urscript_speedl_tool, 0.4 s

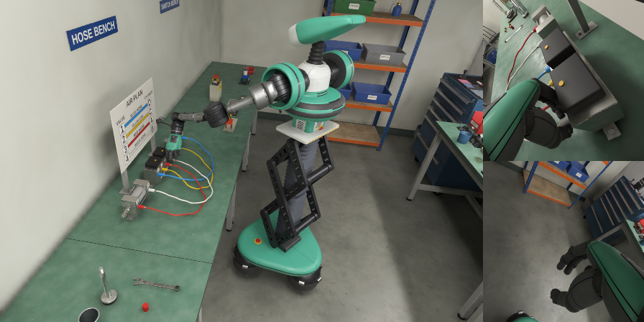R 318 821 1835, 1 100 -1, 70 0 71, 32, tips 15 23 125, 24 70 125, 6 70 125, -10 40 66, -21 39 60. L -310 930 1373, -1 100 7, 13 -6 99, 13, tips 12 -31 124, 23 -59 126, 6 -59 126, -10 -43 56, -22 -42 51. Base. Camera 992, 4 56 83, 100 -6 0

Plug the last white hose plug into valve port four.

speedl(in_tool([0.000, 0.000, 0.000, 0.00, 0.00, 0.00]), a=5) # right
rq_move(170) # right
set_thumb([0.000, 0.000, 0.000]) # right
set_index([0.000, 0.000, 0.000]) # right
set_middle([0.000, 0.000, 0.000]) # right
set_ring([0.000, 0.000, 0.000]) # right
set_little([0.000, 0.000, 0.000]) # right
speedl(in_tool([-0.025, 0.001, 0.006, -0.01, -0.04, -0.02]), a=5) # left
rq_move(197) # left
set_thumb([0.003, 0.010, 0.004]) # left
set_index([0.001, -0.016, -0.001]) # left
set_middle([0.000, -0.014, -0.001]) # left
set_ring([0.001, 0.005, 0.015]) # left
set_little([0.000, 0.004, 0.011]) # left
set_base([0.000, 0.000, 0.000])
